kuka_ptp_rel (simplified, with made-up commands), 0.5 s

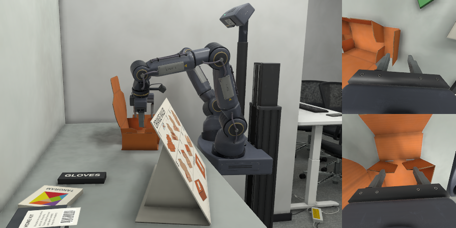R joints -10 29 16 89 -27 73 -53, 470 -99 96, 0 0 -100, -100 3 0, 78. L joints 1 20 -12 78 4 84 -14, 474 284 150, -1 -35 -94, 3 94 -35, 50. Torso joints 369. Base. Camera 453 1565 422, -8 -98 -19, -100 8 1

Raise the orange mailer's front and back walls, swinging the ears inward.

R: PTP_REL {A1 0.00, A2 -0.05, A3 0.01, A4 0.08, A5 0.00, A6 -0.04, A7 0.02}
R: GRIP(79.6)
L: PTP_REL {A1 4.79, A2 5.61, A3 0.41, A4 9.21, A5 3.81, A6 -13.67, A7 -6.24}
